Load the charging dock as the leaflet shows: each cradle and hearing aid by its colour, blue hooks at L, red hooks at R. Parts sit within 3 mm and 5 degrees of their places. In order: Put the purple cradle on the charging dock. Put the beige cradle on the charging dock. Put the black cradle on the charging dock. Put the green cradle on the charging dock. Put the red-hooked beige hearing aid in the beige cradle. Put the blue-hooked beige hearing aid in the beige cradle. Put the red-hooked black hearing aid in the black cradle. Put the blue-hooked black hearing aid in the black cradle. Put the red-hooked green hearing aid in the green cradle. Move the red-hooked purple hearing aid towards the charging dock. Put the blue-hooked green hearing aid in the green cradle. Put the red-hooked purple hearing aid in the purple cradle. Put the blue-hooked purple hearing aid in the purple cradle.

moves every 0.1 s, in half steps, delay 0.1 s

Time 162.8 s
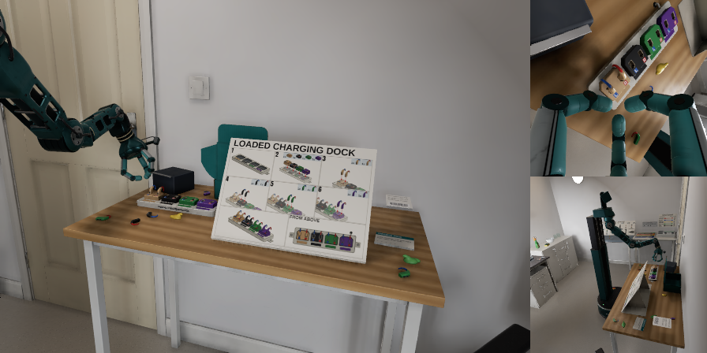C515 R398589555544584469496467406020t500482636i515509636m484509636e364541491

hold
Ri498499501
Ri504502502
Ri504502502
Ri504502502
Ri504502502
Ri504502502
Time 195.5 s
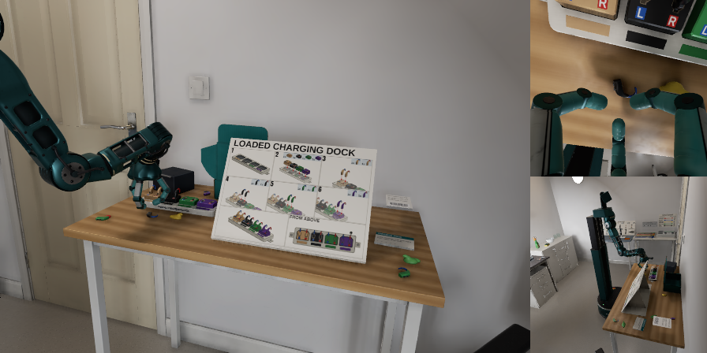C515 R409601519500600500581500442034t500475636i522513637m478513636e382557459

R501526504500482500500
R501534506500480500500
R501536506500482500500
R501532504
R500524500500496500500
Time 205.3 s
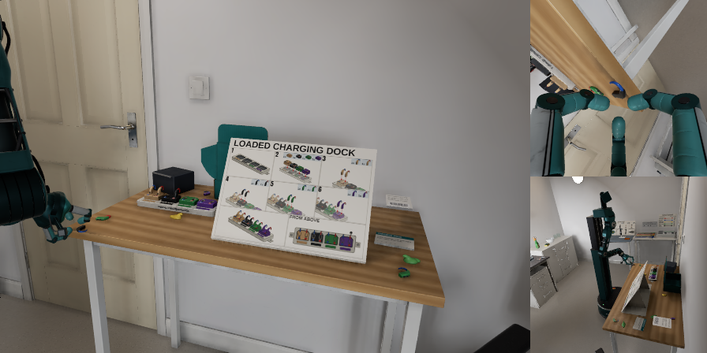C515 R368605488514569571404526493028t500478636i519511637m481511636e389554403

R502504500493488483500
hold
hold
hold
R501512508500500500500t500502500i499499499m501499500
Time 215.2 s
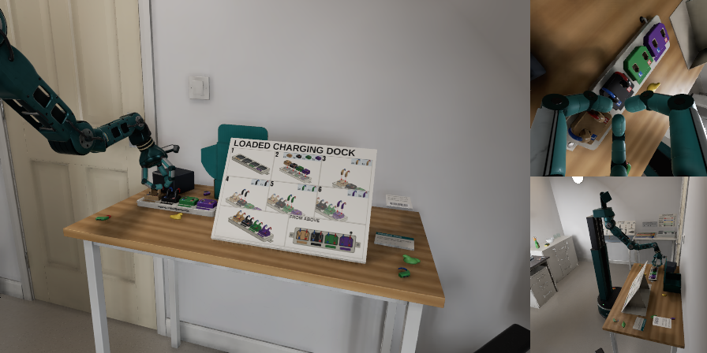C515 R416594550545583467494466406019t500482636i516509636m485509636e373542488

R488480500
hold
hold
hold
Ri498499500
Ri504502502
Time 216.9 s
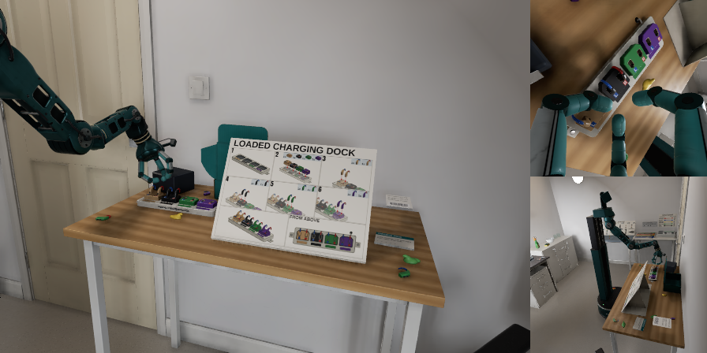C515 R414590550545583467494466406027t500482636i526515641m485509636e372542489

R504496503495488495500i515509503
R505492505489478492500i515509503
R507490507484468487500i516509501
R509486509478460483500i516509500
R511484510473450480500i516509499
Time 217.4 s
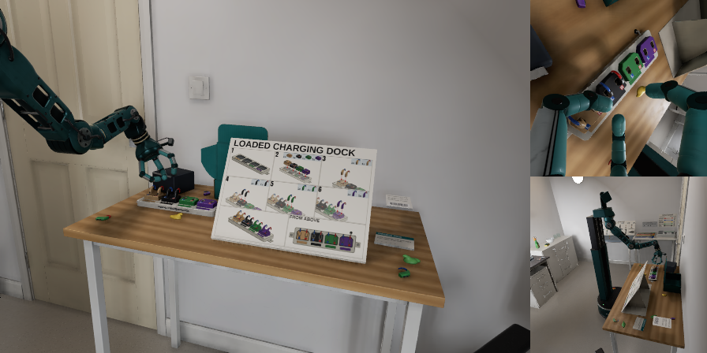C515 R415588551554578468505459409041t500482636i544525646m485509636e371542489

R512480512469444479500i516509498
R514480512465442479500i513507498
R514480514463442476500i510506499
R514482514463442478500i507504500
R516484515461442480500i506503500
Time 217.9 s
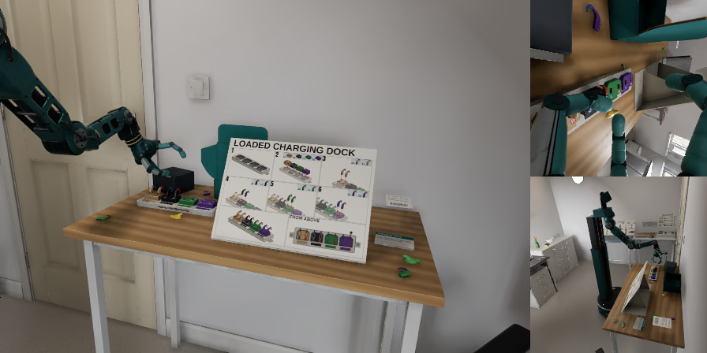C515 R420582554580557482534431436058t500482636i566538644m485509636e368543488

R516486513459444480500i506503500
R516488513456444481500i506503500
R514490514456444483500i506503499
R514492512456444485500i506503499
R512496512455444487500i506503499
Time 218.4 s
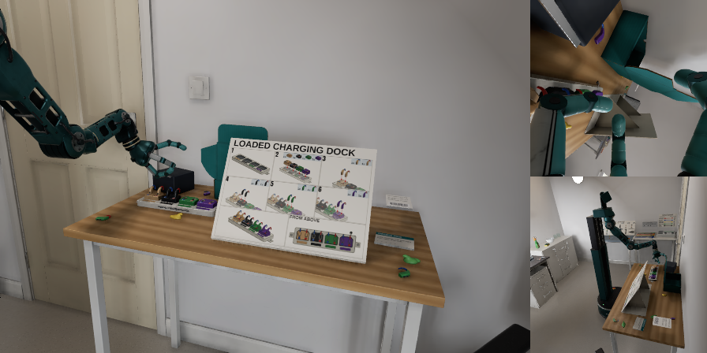C515 R424578559591541510542410488064t500482636i575543644m485509636e368545486

R512500512455444487500i506503499
R512502512457442489500i505503499
R513504510456442493500i505503498
R511506508456440495500i505503498
R509508507458438496500i505503498
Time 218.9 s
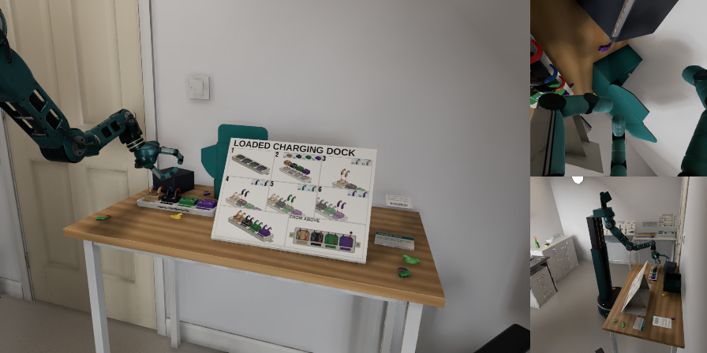C515 R427578562581543540524413543070t500482636i582547643m485509636e370547483

R509512505462438498500i505503498
R508512503464438501500i505503498
R506510501465436501500i505503497
R504510501467436501500i505503497
R502512498469434501500i505503497
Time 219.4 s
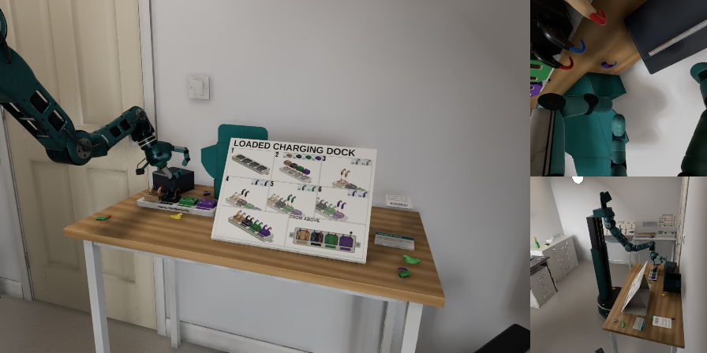C515 R428582564552560561488435575076t500482636i589551640m485509636e375548481

R501512496472432500500i505503497
R499510494472430498500i505503497
R497510493474430496500i505503496
R497512491477432492500i505503496
R498512490477432490500
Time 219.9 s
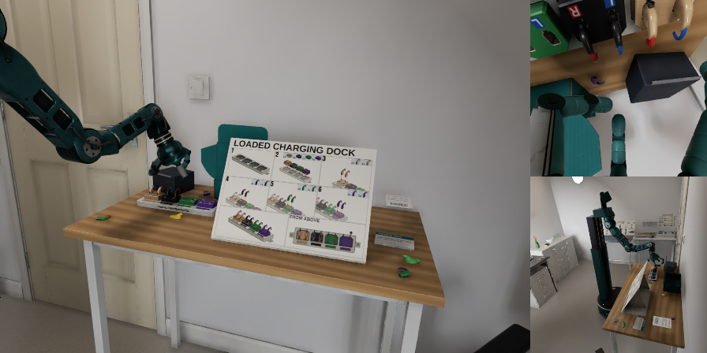C515 R427585563512577563442455567081t500482636i596555637m485509636e382546481

R496512489476432486500
R496512487476432484500
R494514487476432482500
R494514489477434480500
R494514489477434478500
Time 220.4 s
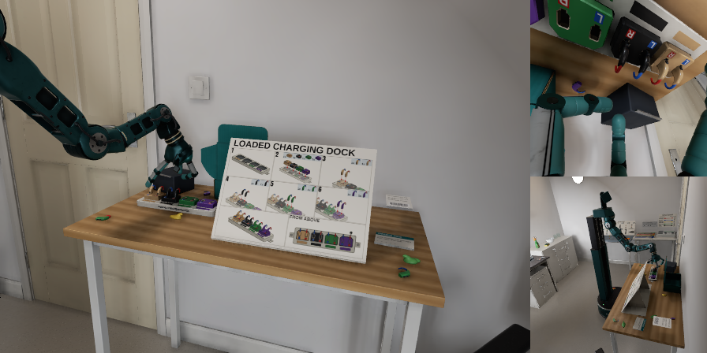C515 R426588560489588546409472531082t500482636i598557635m485509636e385543482

R494514489477434476500
R496514489477438476500
R496512489477440476500
R495510491479446479500
R495510493481454481500
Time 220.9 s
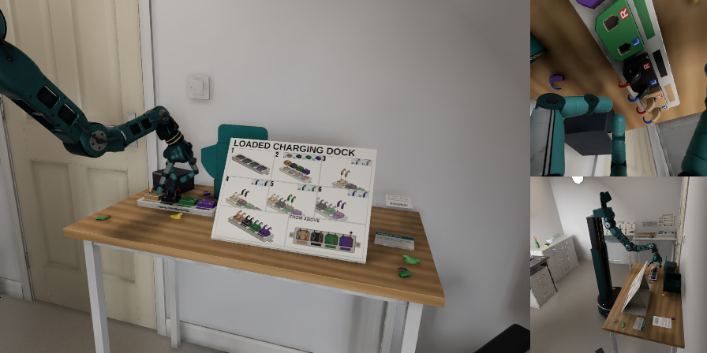C515 R424593556490598515404494472082t500482636i598557635m485509636e384542484

R499508496484462483500
R500506498488470488500
R500504498493484493500
R500500500498494498500
hold
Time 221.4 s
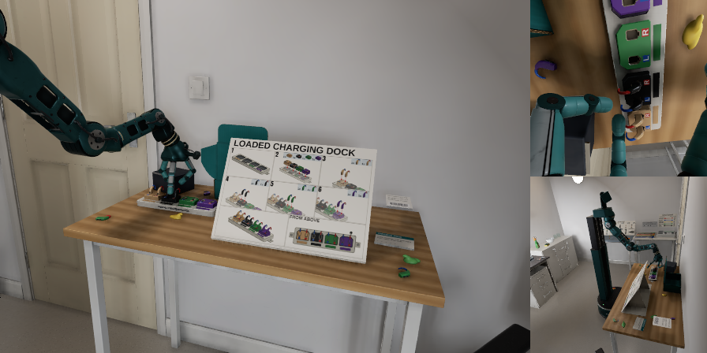C515 R424595555500600500417500444082t500482636i598557635m485509636e382542485

hold
R496494497508508501500t500486504i476486516m495503500
R493488495517518505500t500489500i468481517
R487484492525526508500t500494499i468481515
R485480490531532511500i479488506
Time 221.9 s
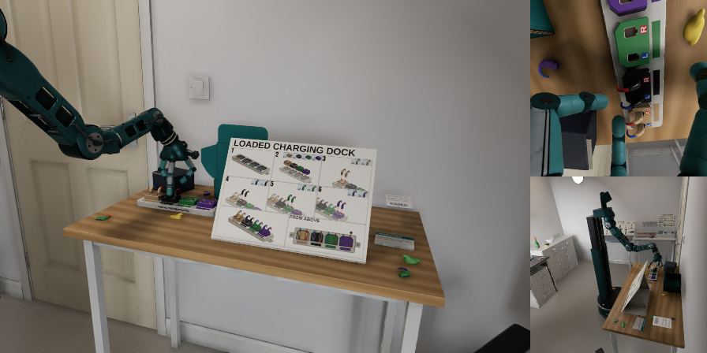C515 R423593554499600506414502449078t500473638i581547647m482510636e381545482

R482478485536540516500i486492502
R478478483539546520500t500501500i488493500
R477482480541548526500t500493506i489494500
R477484478538548530500t500488508i489494500
R477488478537548534500i489494500
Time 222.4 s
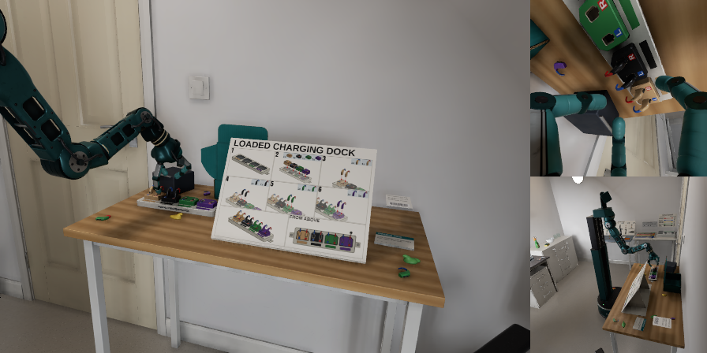C515 R419588552494593537402502480060t500474636i556532652m480512636e376554469

R477490478535548536500i489494500
R477494476533548537500i489494499
R477494476532548539500i490494494
R477496476532548541500i490494490
R477498476530548543500i489494486
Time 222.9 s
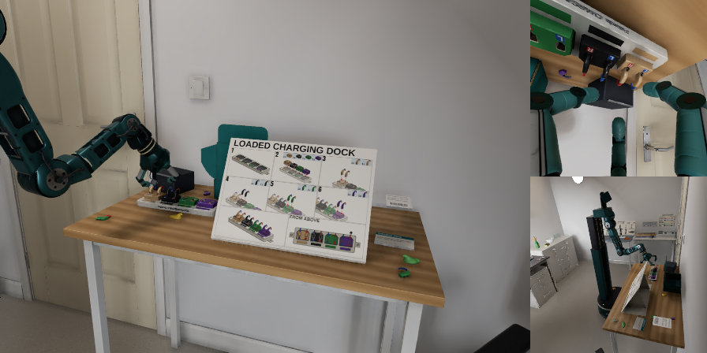C515 R412585547492572568406471520055t500462644i540523652m480512636e371561455

R477500476526548542500i490494489
R479502479526548544500i490494494
R477504478525548546500t500504498i499500500m502499499
R479504479523548546500t500512493i493496496m509495495
R479504479521548548500t500507493i496498499m500500501
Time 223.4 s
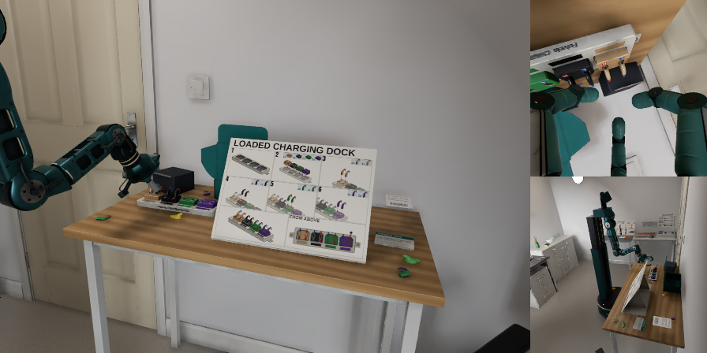C515 R406584541506548587446428543042t500462644i524514637m480511636e364564443

R479506477519546547500t500509495m498501501
R477506476517546549500t500502497i495497499m499500500
R477508478515546549500t500509495i488493494m509495494
R479508479513548550500t500504500i500500501m498501501
R479510479513548550500t500504499i497499499m502499499
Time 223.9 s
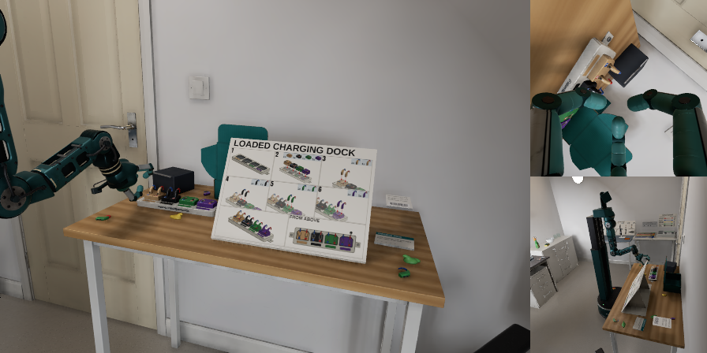C515 R401585535526539588501408540026t500474635i517510634m484509634e359565434

R479510479511548550500t500499503i507504504m493504504
R479512477508548552500t500499501
R479512477506548552500
R479512479502548551500
R479512481500548551500
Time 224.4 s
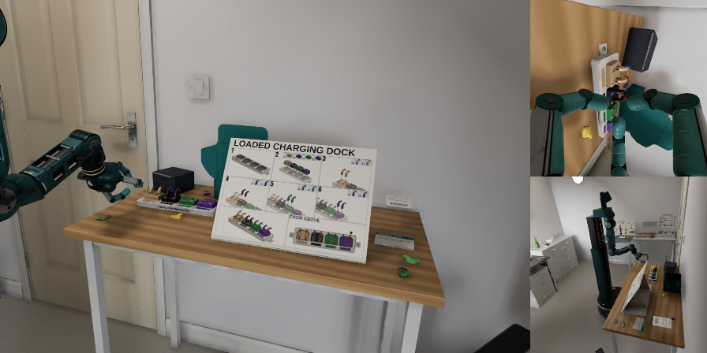C515 R396588529542546578552417521028t500477636i519511636m481511636e357565429

R479512479500548551500
R479514479497550548500
R479516479495550548500
R479516481493550547500
R481516479491550547500
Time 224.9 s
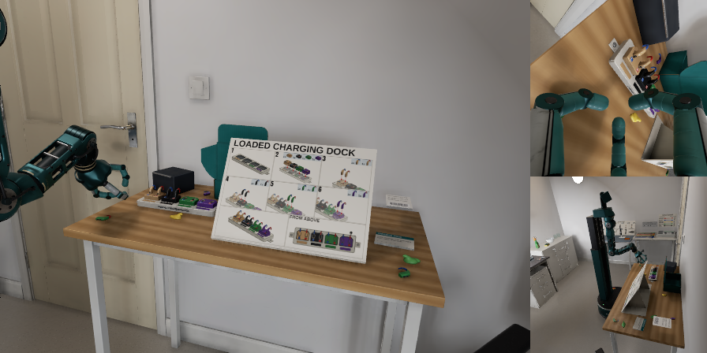C515 R389592523547569554587453485030t500476636i520512637m480512636e357565429

R481516479489552547500
R481518479487552547500
R481518481485552544500
R481520481484552542500
R482520483484550540500
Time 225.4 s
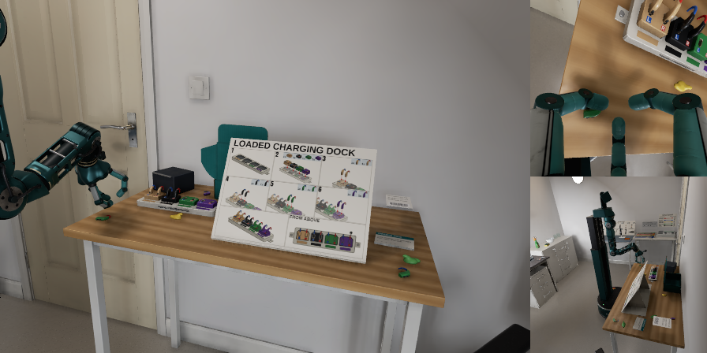C515 R384597516532591527583487446030t500476636i520512637m480512636e359565433

R484518483482548538500
R486516486483542532500
R488514488486536526500
R489510492489528521500
R491508493492522515500
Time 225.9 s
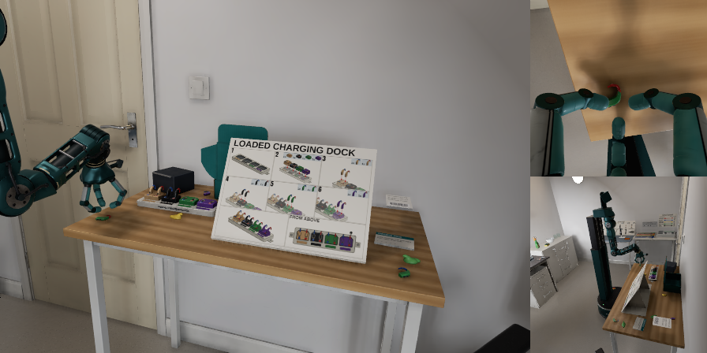C515 R379602512507600504556499417030t500476636i520512637m480512636e360565437

R495504495495512509500
R498502498
hold
hold
R502520498
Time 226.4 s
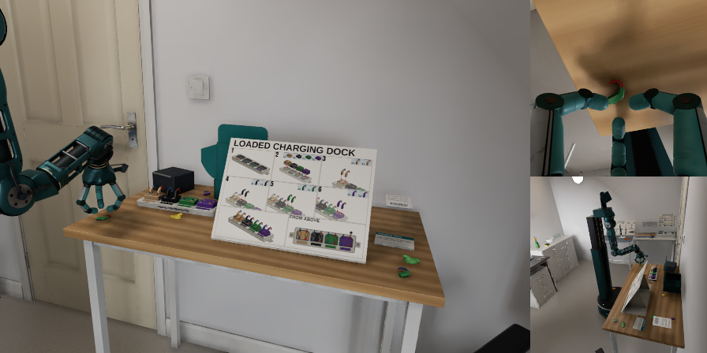C515 R377603511500600500547500412030t500476636i520512637m480512636e361565438

R502538498500502500500
R502540498
R500530500
R500516500
hold
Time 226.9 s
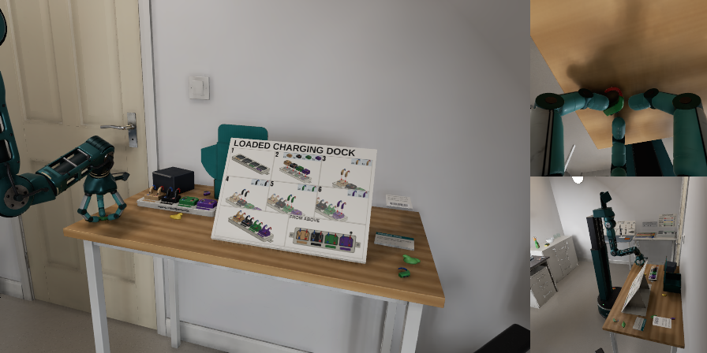C515 R378610510500600499547500411030t500476636i520512637m480512636e360565436

hold
Rt500506500i496497500m504498500
hold
Rm504497500
Rt500503500i496497500m504497500
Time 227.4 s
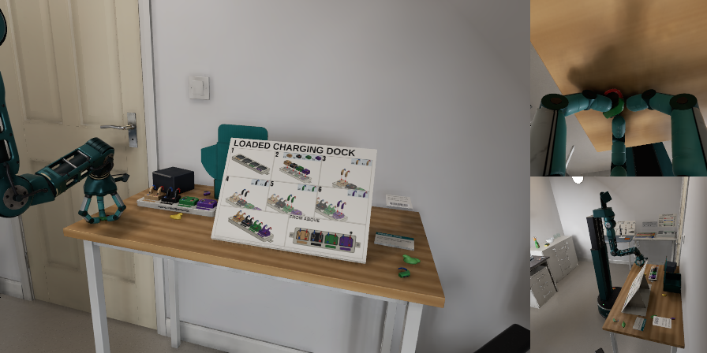C515 R378611511500600500547500412024t500481636i518510637m482510637e360565436

Rt500503500i496498500m504497500
Rt500503500i496498500m504497500
Rt500499500i499500500m501500500
Rt500501499i497499498m503498498
R500502500t500502497i496498496m504498496
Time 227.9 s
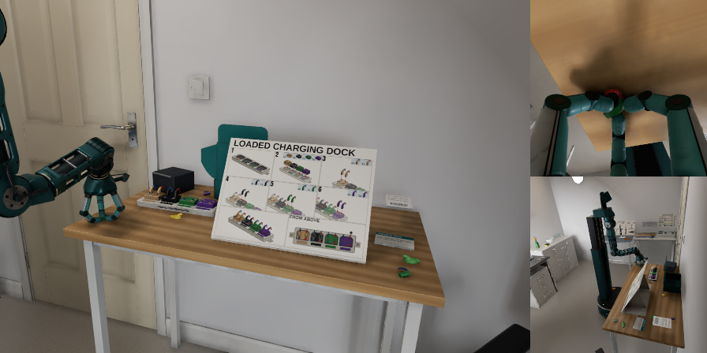C515 R378611510500600500547500412016t500483637i514508637m486508637e360565436

Rt500503498i496498497
R500496500t500504498m504498498
R500488500i497498499
R500478500t500503499i498499500m502498500
R500468500i499499500
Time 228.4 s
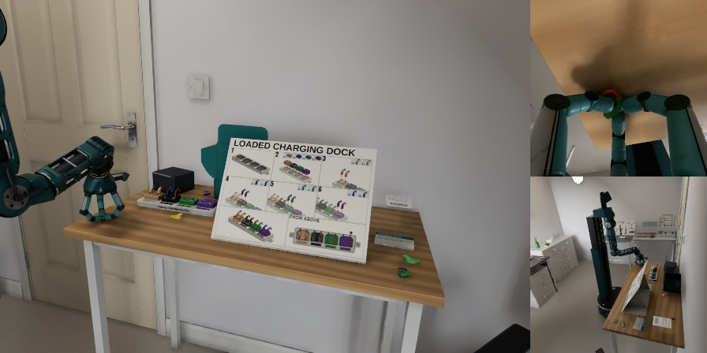C515 R378610510500600500547500411014t500483636i512507635m487507636e360565436

R500468502501492494500m502498499
R500480502502478484500i499499499
R500490502504462476500i499499499m502498498
R499492504506452471500
R499492506505444466500
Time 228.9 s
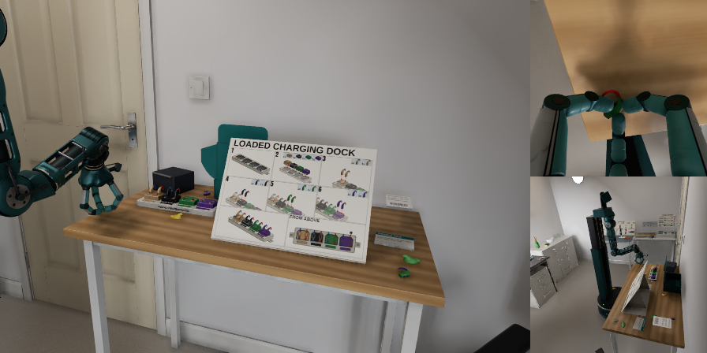C515 R378604511510599502559496420014t500483636i512507636m487507636e360565436

R499492504505440464500
R499494504503440464500i499498499m501498499
R499494504503440466500t500503498i499498499m502498499
R499494504501438466500i499498499m501498499
R499494504501438466500i499498499m502497499
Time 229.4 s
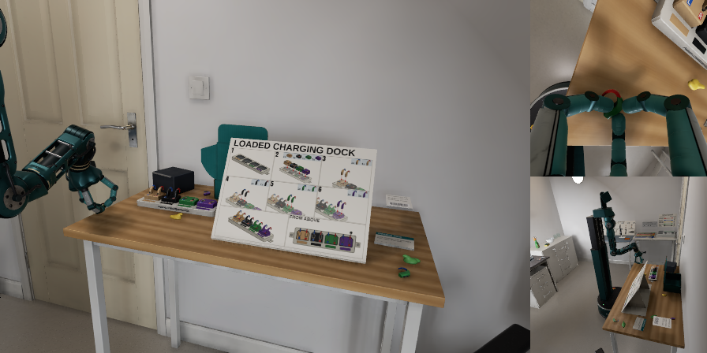C515 R378602513537590521589471465014t500483636i512507636m487507636e359565434

R499494504501438466500i499498499m502497498
R500494502499438465500t500504498i498497499m503497498
R500492500497436465500i499498499m502497498
R498494500495438465500i499498498m502497498
R498494500493438465500t500504497i499497498m502497498
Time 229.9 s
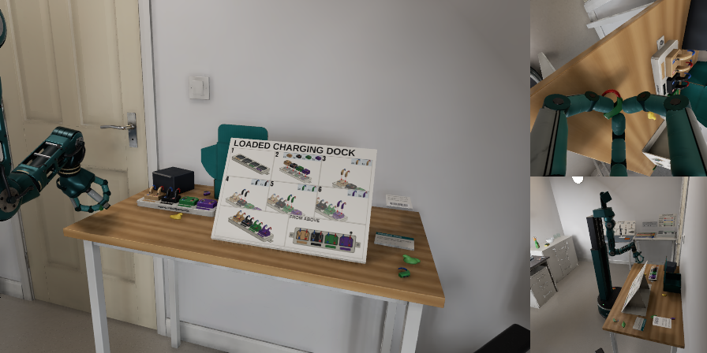C515 R379600514545578543583446512014t500484636i512507636m487507636e358565429

R498494500493438467500i499497498m502497498
R496496497491436468500i499497499m502497498
R497498493489436468500i499497499m502497498
R495498493487438468500i499497499m502497499
R495500491485438467500i499497499m502497499
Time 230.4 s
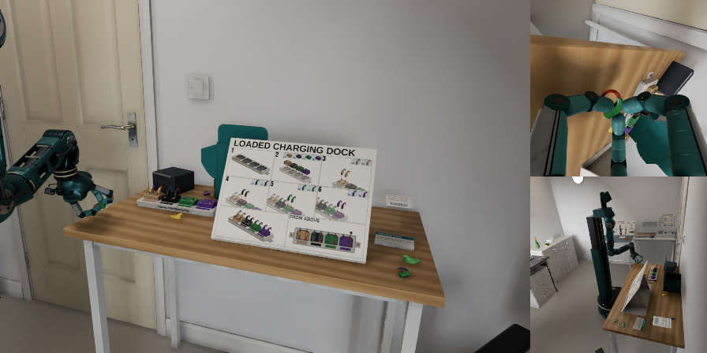C515 R378599514537570562543428555014t500484636i512507636m487507636e357565425

R493502491482438469500i499497499m502497499
R494504487482438473500i499497499m502496498
R494506487480436473500i499497499m502496498
R492508485478436472500i499497499m502496498
R491508482476438474500i499497499m502496498
